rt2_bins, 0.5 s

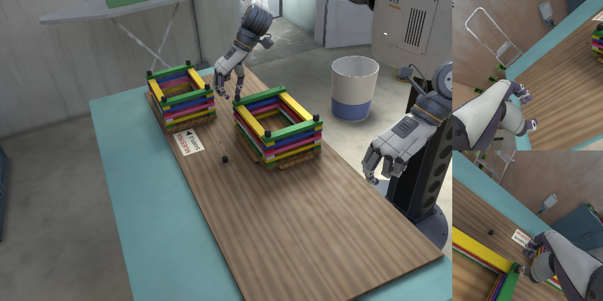R 564 -226 163, 0 0 -100, 100 -10 0, 23, tips 14 27 125, 23 65 125, 6 65 126, -10 40 64, -22 40 56. L 480 300 188, 0 0 -100, -99 11 0, 40, tips 15 -19 124, 24 -74 125, 6 -74 126, -10 -40 66, -21 -39 59. Base. Camera 999 694 756, -31 -72 -63, -88 46 -10

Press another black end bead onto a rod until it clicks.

0 128 128 116 128 128 128 197 129 129 127 128 128 128 128 128 128 128 128 128 128 128 129 128 128 128 128 128 128 148 128 128 128 128 128 128 128 128 128 128 128 128 128 128 128 128 128 128
